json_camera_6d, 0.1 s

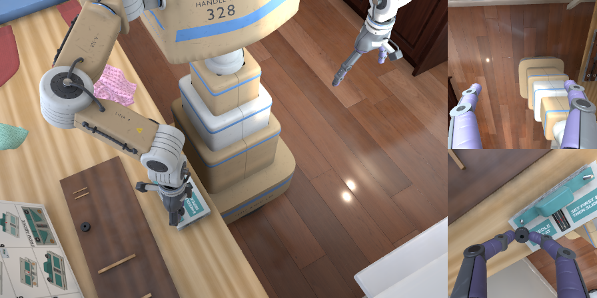R -113 155 1040, 1 50 87, 14 -86 49, 19, tips 0 -19 145, 0 17 146. L 349 -204 1048, 1 50 87, -87 44 -24, 126, tips 0 75 146, 0 -74 147. Base. Camera 1778, -1 -50 -86
{"right": {"position": [-0.113, 0.155, 1.040], "rotation": [-0.990, -0.115, 0.076, 0.138, -0.859, 0.494], "gripper": 0.019, "thumb": [0.000, -0.019, 0.145], "index": [0.000, 0.017, 0.146]}, "left": {"position": [0.349, -0.204, 1.048], "rotation": [0.498, 0.748, -0.439, -0.867, 0.435, -0.243], "gripper": 0.126, "thumb": [0.000, 0.075, 0.146], "index": [0.000, -0.074, 0.147]}, "base": [0.000, 0.000, 0.000]}

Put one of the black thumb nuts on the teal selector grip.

{"right": {"position": [-0.114, 0.158, 1.045], "rotation": [-0.992, -0.100, 0.080, 0.126, -0.859, 0.497], "gripper": 0.005, "thumb": [0.000, -0.009, 0.142], "index": [0.000, 0.003, 0.141]}, "left": {"position": [0.349, -0.204, 1.048], "rotation": [0.499, 0.748, -0.438, -0.867, 0.435, -0.243], "gripper": 0.126, "thumb": [0.000, 0.075, 0.146], "index": [0.000, -0.074, 0.147]}, "base": [0.000, 0.000, 0.000]}
